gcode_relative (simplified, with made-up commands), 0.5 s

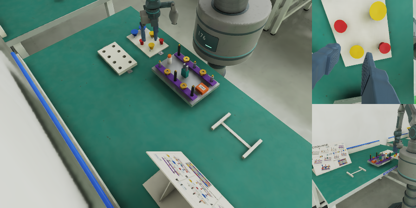R 350 -181 897, 0 0 -100, -88 48 0, 44. Base. Camera 872 547 1652, -31 -45 -84, -79 61 -3

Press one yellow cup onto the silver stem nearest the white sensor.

G91 G1 X1.0 Y3.0 Z-36.8
